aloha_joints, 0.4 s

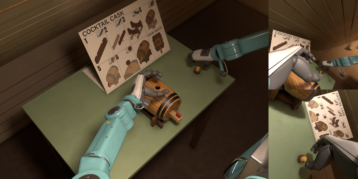R joints 76 57 -105 98 22 -42 49, 531 -336 832, 15 -34 -93, 92 40 0, 40, tips 15 19 124, 21 74 126, 4 75 125. L joints 79 38 -102 92 20 17 121, 485 -17 1005, -32 -88 -35, -91 39 -15, 50, tips 15 -14 124, 21 -79 125, 4 -79 125. Torso joints 336. Base. Camera 143 437 1705, 44 -42 -80, -68 -73 1
[1.376, 0.660, -1.781, 1.605, 0.348, 0.302, 2.109, 0.52, 0.015, -0.014, 0.124, 0.021, -0.079, 0.125, 0.004, -0.079, 0.125, 1.323, 0.999, -1.838, 1.715, 0.386, -0.733, 0.864, 0.42, 0.015, 0.019, 0.124, 0.021, 0.074, 0.126, 0.004, 0.075, 0.125, 0.336, 0.000, 0.000, 0.000]

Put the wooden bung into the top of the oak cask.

[1.372, 0.660, -1.777, 1.604, 0.348, 0.302, 2.104, 0.52, 0.015, -0.014, 0.124, 0.021, -0.079, 0.125, 0.004, -0.079, 0.125, 1.290, 0.982, -1.833, 1.662, 0.361, -0.697, 0.876, 0.38, 0.015, 0.022, 0.124, 0.021, 0.070, 0.126, 0.004, 0.072, 0.125, 0.335, 0.000, 0.000, 0.000]
